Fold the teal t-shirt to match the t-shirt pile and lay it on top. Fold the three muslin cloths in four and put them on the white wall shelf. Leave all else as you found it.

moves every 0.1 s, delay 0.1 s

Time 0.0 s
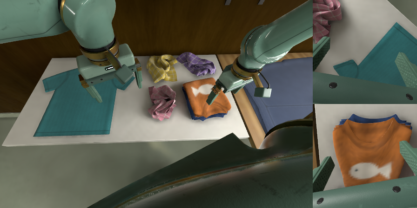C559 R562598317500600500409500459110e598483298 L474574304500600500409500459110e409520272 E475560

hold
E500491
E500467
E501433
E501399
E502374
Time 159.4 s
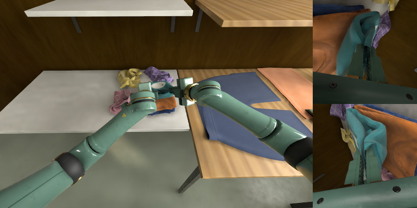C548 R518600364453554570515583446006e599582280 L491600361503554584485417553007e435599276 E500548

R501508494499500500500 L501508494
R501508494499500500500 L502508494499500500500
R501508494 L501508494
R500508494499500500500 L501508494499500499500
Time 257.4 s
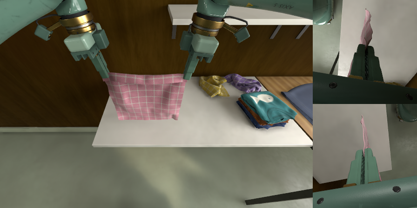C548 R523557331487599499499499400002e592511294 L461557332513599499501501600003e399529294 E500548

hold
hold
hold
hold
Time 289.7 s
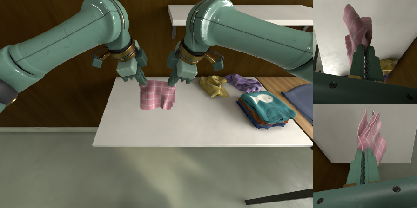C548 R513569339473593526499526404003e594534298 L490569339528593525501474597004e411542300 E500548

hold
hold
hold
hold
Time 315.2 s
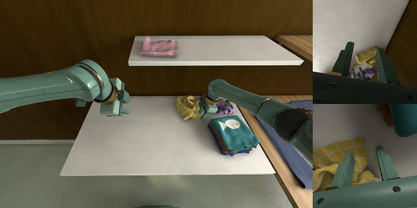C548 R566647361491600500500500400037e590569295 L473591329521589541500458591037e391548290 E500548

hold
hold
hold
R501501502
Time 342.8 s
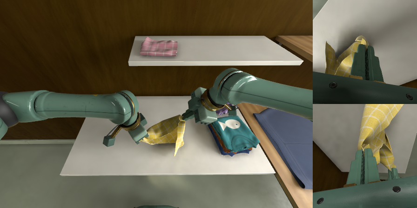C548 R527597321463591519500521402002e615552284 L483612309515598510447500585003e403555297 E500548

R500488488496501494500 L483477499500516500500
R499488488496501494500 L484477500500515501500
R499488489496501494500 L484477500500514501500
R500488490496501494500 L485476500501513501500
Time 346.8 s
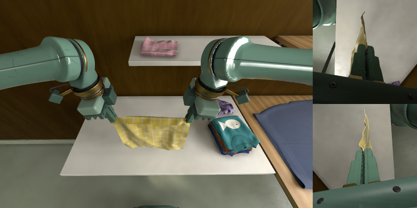C548 R526583310487599505500505400002e605534294 L465584310514599506501494600003e388538289 E500548

hold
hold
hold
hold
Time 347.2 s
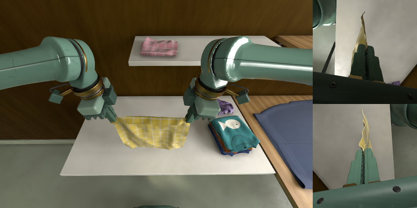C548 R526583310487599505500505400002e605534294 L465584310514599506501494600003e388538289 E500548

hold
hold
hold
hold
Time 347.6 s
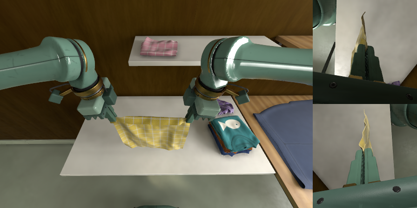C548 R526584310487599505500505400002e605534294 L465584310514599506501494600003e388538289 E500548

R500503494 L500502494499500500500
R500506488499500501500 L500505487498500500500
R500510482497500501500 L500509481497500500500
R501513479 L500512479497499500500
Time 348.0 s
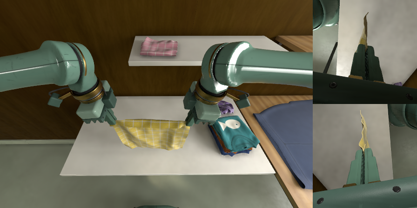C548 R526586306486599503500503400002e606535294 L465586306514599503501496600003e387539288 E500548

R500515481497500500500 L500514481497500500500
R500515484 L500514484497500500500
R500514488 L500514489
R500514491 L500514492
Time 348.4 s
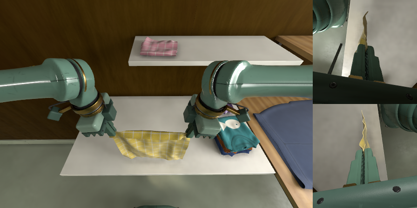C548 R527592299486599501500501400002e607539293 L465592299514599500500500600003e386542287 E500548

R500513497 L500513497501500500500
R500511503502500500500 L500512502502500500500
R500510509503500500500 L499510509503500500500
R500510514503500500500 L500510514503500500500
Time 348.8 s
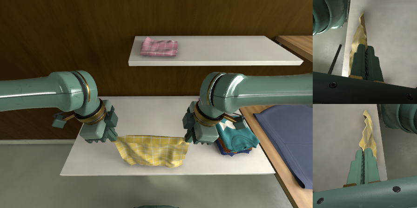C548 R527597300486599503500503400002e607543293 L465597300514599502500498600003e386546287 E500548

R500510516503500500500 L500510517503500500500e502512500
R500511517503500500500 L500511517503500500500
R500512517504500500500 L499512517504500500500
R500513517504500500500 L500513517504500500500
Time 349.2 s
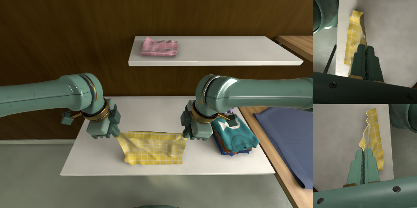C548 R526602307486599506500507400002e606546293 L465602307514599506500494600003e387550287 E500548

R501514518504500500500 L500515518504500500500
R501516519504501500500 L500516519504500500500
R500516520504500500500 L500516519504500500500
R500515520504500500500 L499515519504500500500
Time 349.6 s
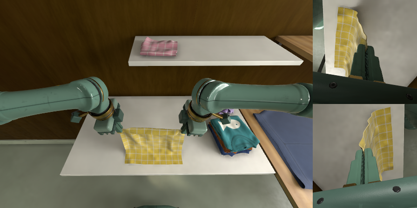C548 R527609315486598512500512401002e605551293 L465609315514598511500489599003e389555287 E500548

R500515519504500500500 L499515519504500500500
R500515518504500501500 L500515519504500500500
R500516518503500501500 L500515518504500500500
R501515518503500500500 L500516518503500500500
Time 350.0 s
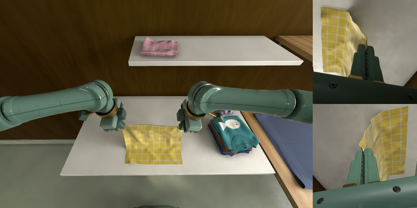C548 R526616323485598516500516401002e604556293 L465615323514598516500484599003e391559287 E500548

R501515518 L500515518503500500500
R500515518502500500500 L499515518
R500515518503500500500 L500515517502500500500
R500515518 L500516517503500500500
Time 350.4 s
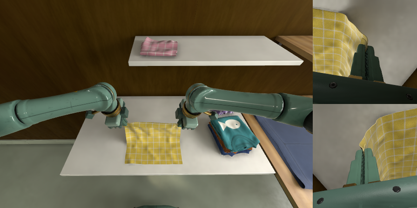C548 R527622331486597519500519402002e601560293 L465622331514597518500482598003e393563288 E500548

R500515517503500500500 L500515518
R500514517 L500514517503500500500
R501512514502500500500 L500512514
R500508510502500500500 L500508510
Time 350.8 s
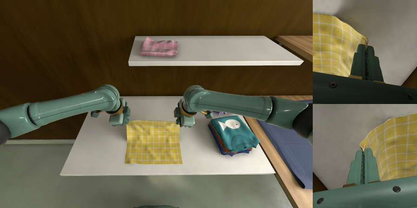C548 R527628338486597521500521402002e598563294 L465628338514597521500478598003e396567288 E500548

R500504505 L499504505501500500500
hold
hold
hold
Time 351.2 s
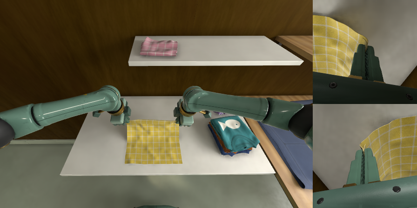C548 R527629339486597522500522403002e598564294 L465629339514597522500478597003e397568288 E500548

hold
R500501495499501500500 L501500495498500501500
R501502490497501499500 L501501489496500501500
R501503483494500498500 L502503483494500502500
R501504479492500498500 L501505479492500502500
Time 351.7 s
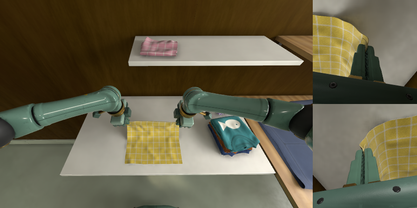C548 R527630336487598518499518402002e598564294 L465630336512598518500482598003e397567289 E500548

R501506476491501498500 L501506477492500502500
R501507476492501497500 L500507476492500503500
R500508476492500497500 L500508475492500503500
R500509475492500497500 L500509475492500503500
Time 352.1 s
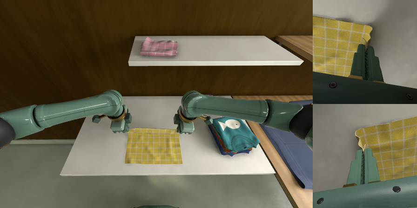C548 R527633326491599507499507400002e598565294 L465633326509599506500494600003e397568289 E500548

R500511475492500497500 L500510476493500502500
R500511477493500498500 L501511477493500502500
R499511478495500498500 L500512478495500503500
R500511480497500498500 L500512480497501503500
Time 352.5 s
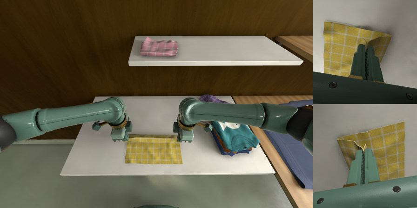C548 R527638316494600498499497400002e597566293 L466638316505600497500503600003e398569288 E500548

R500512481498500498500 L500512481498500502500
R500513482498500498500 L500512482498500502500
R499514483498499498500 L500514483498500502500
R500513484498499498500 L500514484498501502500
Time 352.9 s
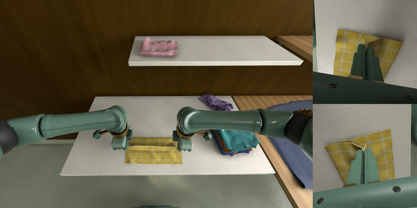C548 R527643309497600495499495400002e596570292 L465643309502600495501505600003e399572287 E500548

R500512487499500498500 L500512487
R500508491 L500508492499500501500
R500504496500500499500 L500504496
L500501498
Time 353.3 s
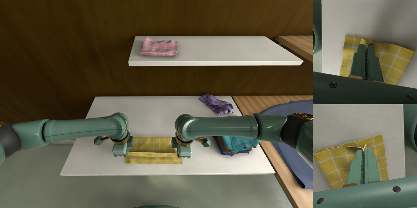C548 R527647305499600494499494400002e595572292 L466647305500600493501507600003e399574286 E500548

hold
hold
R500501497 L501501498501500500500
R501502496 L502502496
R502503494501500500500 L503503494502500501500
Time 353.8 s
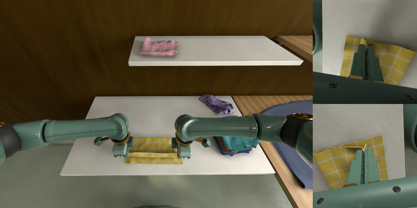C548 R527648305500600494499494400002e595572291 L466648305500600493501507600003e399575286 E500548

R502503494 L503504494
R502505496502500500500 L503505495502500500500
R501506498502500500500 L502506497502500500500
R500507500502500500500 L501507500503500500500
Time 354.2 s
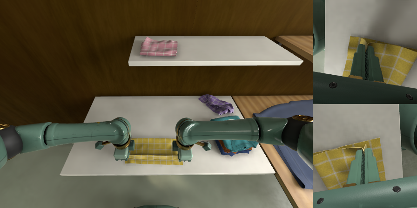C548 R528650303500600496499496400002e596573290 L467650303500600496500504600003e400577285 E500548

R500507501502500500500 L500507502503500500500
R500506502503500500500 L499506502
R500504503 L500505502502500500500
R500502502 L500503502
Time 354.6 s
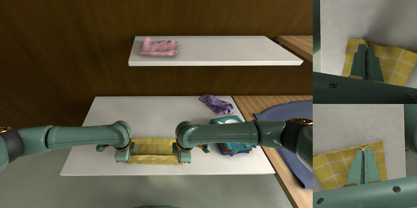C548 R528652304500600499499499400002e595575290 L467652303500600499500501600003e400578284 E500548

hold
hold
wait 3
R500501500
L500501499
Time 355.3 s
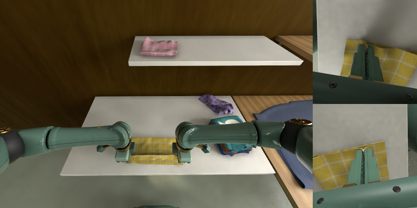C548 R528653304500600500499500400002e595575289 L467653304500600500500500600003e400578284 E500548

R500501499500500500510 L500501499500500500510
R500500498500500500507 L500501499500500500507
R500500498500500500505 L500500498500500500507
R500499498 L500499498
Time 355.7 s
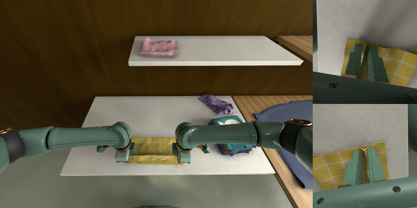C548 R528653304500600499499499400009e595575289 L467653304500600500500500600012e400578284 E500548

R500499497500500500505 L500499497500500500506
R500499497
R500499498500500500506 L500501498500500500506
R500500498 L500501498
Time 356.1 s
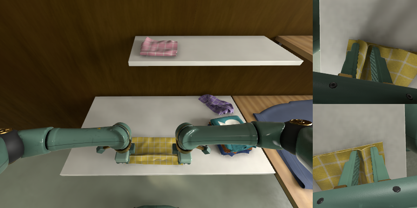C548 R528653303500600500499500400026e596575289 L467653303500600500500500600026e400579284 E500548

R500501497500500500506 L500501497500500500506
R500501497 L500501497
R500501497500500500506 L500501497500500500506
L500501497
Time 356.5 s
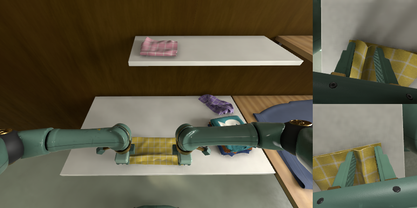C548 R528653302500600500499500400038e596576289 L467654302500600500500500600038e400579284 E500548

R500501498 L500501497
R500501498
hold
hold
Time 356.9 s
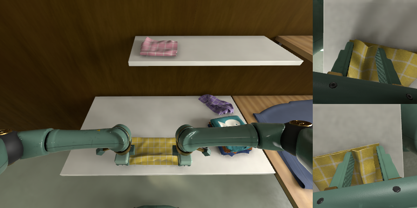C548 R528654301500600500499500400038e596576289 L467654301500600501500499600038e400579283 E500548

hold
R500496500 L500497499
R500492500500499500490 L500493500499500500490
R499492503500499500492 L500492501499500500490
R499495505 L500495502
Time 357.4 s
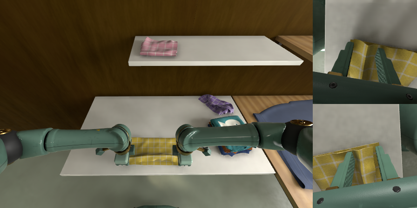C548 R528652301500600500500500400028e596575289 L467652301500600500500500600028e399578284 E500548

R499498506500500500496 L500498503
R500500505 L500500503
R500502503 L500502502
R500503500 L500504500500500500497
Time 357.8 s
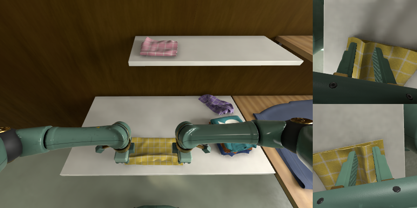C548 R528651304500600500500500400026e596575290 L467651302500600499500501600028e400578284 E500548

R500504499 L500504500
R500505499 L500504499
R500503500 L500503499
hold
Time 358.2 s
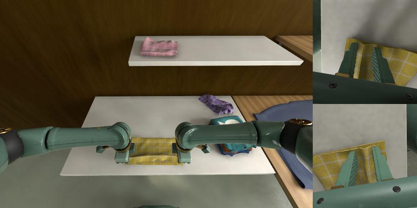C548 R528653304500600500500500400026e595575289 L467653302500600499500501600025e400578284 E500548

L500500500
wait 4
R500501499 L500501500
hold
R500501500 L500501500
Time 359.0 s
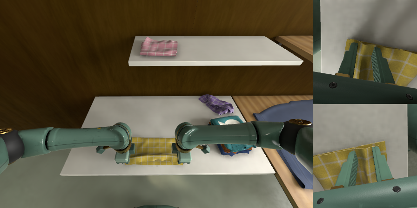C548 R528653304500600500500500400026e595576289 L467653303500600499500501600025e400579284 E500548

R500501500
R500502500
R500501499500500500504 L500501499500500500504
R500501498 L500502498
R500501497500500500505 L500501498500500500504
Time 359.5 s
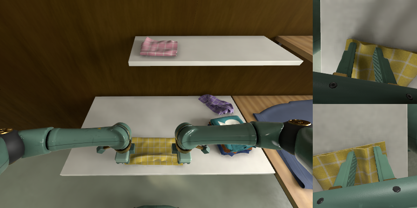C548 R527654304500600500500500400030e595576289 L467654302500600499500501600029e400579284 E500548

R500501497 L500501497
R500501497500500500505 L500501497500500500503
R500501496
L500501498
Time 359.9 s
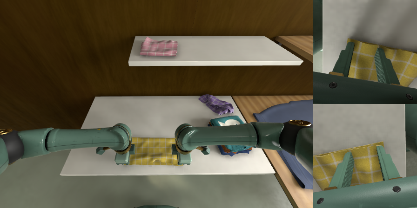C548 R527654303500600500500500400039e595576289 L467653302500600500500500600036e400579284 E500548

hold
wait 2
R501501499 L499501499
R502501499 L498501499
R503501499 L497501499
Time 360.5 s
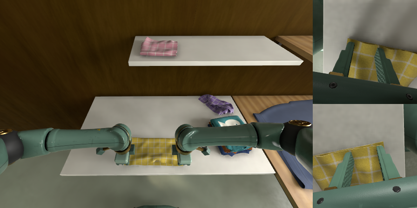C548 R528654302500600500500500400039e596576289 L467653301500600500500500600036e400579283 E500548

R503501499 L497501499
hold
hold
hold
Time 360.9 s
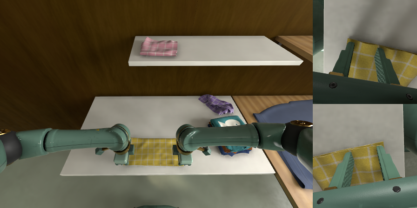C548 R528654302500600500500500400039e596576289 L466653301500600500500500600036e399579283 E500548

R501497499 L499497500
R501493499 L499493500
R500488500 L500488500
R499486500500501500503 L500486500500501500503
R499486499500507501503 L501486501500506498500
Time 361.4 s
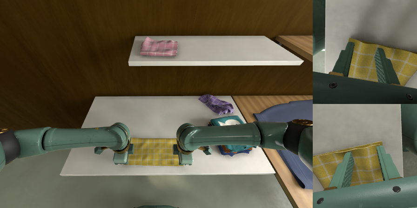C548 R528650302500600500500500400039e597574289 L466650301500600499500501600038e398576284 E500548

R498488499501512502500 L502488504499512497503
R496489498501516503500 L504489507498516496500
R494489497501517503504 L506489512498517496503
R492490496501517503500 L509490515498517496500
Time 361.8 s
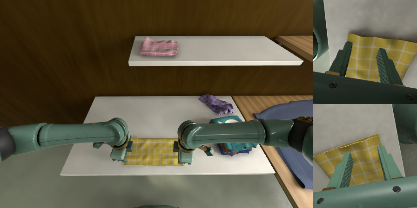C548 R527645302497600502482501402047e599572289 L467645303504600498518502598045e397574285 E500548

R490490495501517503503 L510491517498517496504
R489491495501517503500 L511491518498517495500
R488492495501517503503 L512491519498517495503
R487493496501517503500 L513493519498517495500
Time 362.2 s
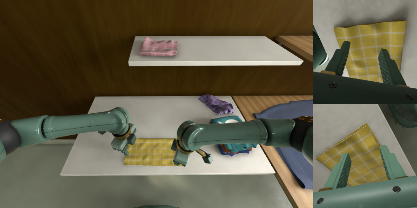C548 R523641300493600505458501409052e597573290 L471641311509599493542502591052e401572289 E500548

R487494496501517503500 L513494519499517496503
R487495496502517503500 L513495516499517496500
R487497497502518503503 L513496513498517496500
R487498498501518503500 L513498510498517496500
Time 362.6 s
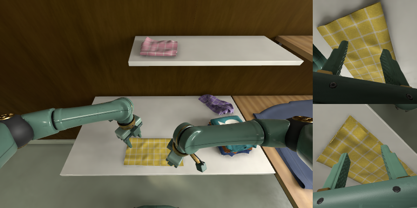C548 R518639298490599509437501422055e594574291 L477639318513598488563501578055e407572293 E500548

R487499499501517502500 L513500507498517497500
R488501500502517501500 L512501505499517498500
R488502500502517501500 L512501505499518499500
R487503499501518501500 L513502505498518499500
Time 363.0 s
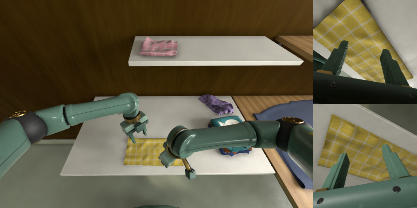C548 R513639298491599514419500441055e589577292 L482639321513598482580500559055e415573295 E500548

R486504500501518501500 L514504505498517499500
R486505500502517501500 L514505504498517499500
R486506500502517500500 L514506503499518499500
R486508500502518500500 L514507502499518500500
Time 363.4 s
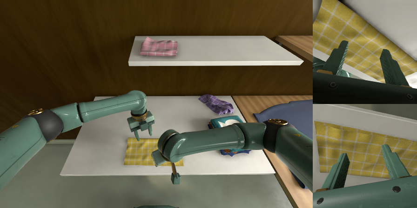C548 R507641298493598518407500463055e582580292 L488641323509597476593501537055e425574298 E500548

R485509501502518501500 L514509502498517500500
R485509502502517501500 L515510502498517499500
R485510501501516501500 L515510501499517499500
R488509501501514500500 L512509500499514499500
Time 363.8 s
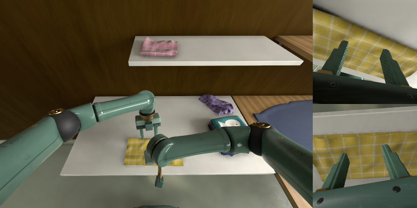C548 R500645299498598521401500488055e573585292 L494645324503596472599500512055e437576298 E500548

R491507501501510500500 L509507500499510500500
R495503500501505500500 L505503500500505500500
hold
hold
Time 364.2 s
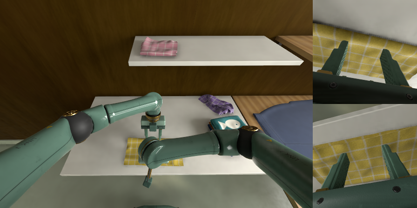C548 R497648299500598522400500500055e569586291 L497648324500596470600500499055e441577298 E500548

R500500500
L500500500
R500501500 L500501500
R500503500 L501503499
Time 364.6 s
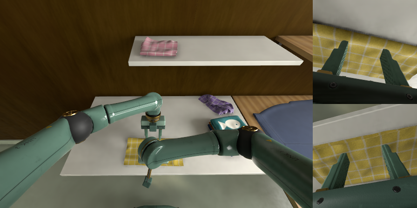C548 R497648299500598522400500500055e569586291 L497648324500596471600500500055e441577298 E500548

R500505500 L502505499
R500507500 L502507499
R500508500 L502507499
R499507500 L502507499
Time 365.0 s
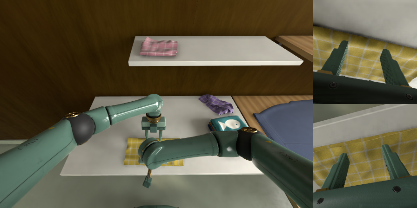C548 R497651300500598522400500500055e569587290 L498651324500596471600500500055e443578297 E500548

R499506500500501501500 L501505499
R500504500 L501504499
hold
R500500499
